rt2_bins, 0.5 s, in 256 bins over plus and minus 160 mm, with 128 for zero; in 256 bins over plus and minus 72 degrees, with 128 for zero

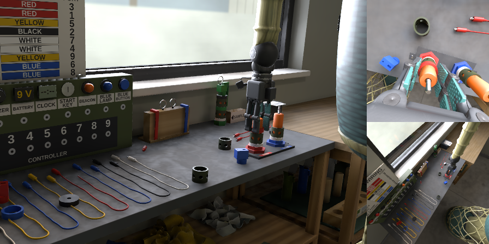R 534 -425 96, 0 0 -100, -21 -98 0, 41. Base. Camera 5 784 423, 54 -80 -24, -82 -57 5

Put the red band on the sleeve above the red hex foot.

0 128 128 125 128 128 128 184 128 128 128
